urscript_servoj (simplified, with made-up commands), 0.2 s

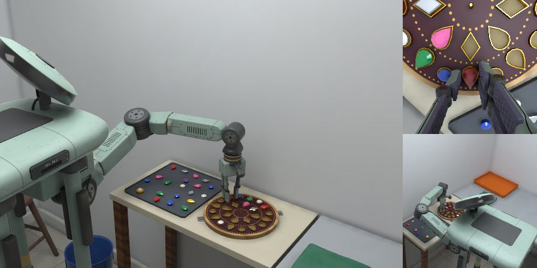R joints -5 107 90 88 73 90 47, 647 -358 38, 0 -1 -100, -76 65 0, 26. Torso joints 545. Base. Camera -656 -950 913, 80 44 -41, 49 -87 2
servoj([-0.0925, 1.8728, 1.5714, 1.5443, 1.2685, 1.5720, 0.8272])
rq_move(199)
set_torso([0.545])
set_base([0.000, 0.000, 0.0000])

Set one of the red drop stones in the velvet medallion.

servoj([-0.1048, 1.8956, 1.5455, 1.5318, 1.2463, 1.6010, 0.8517])
set_base([0.000, 0.000, -0.0001])
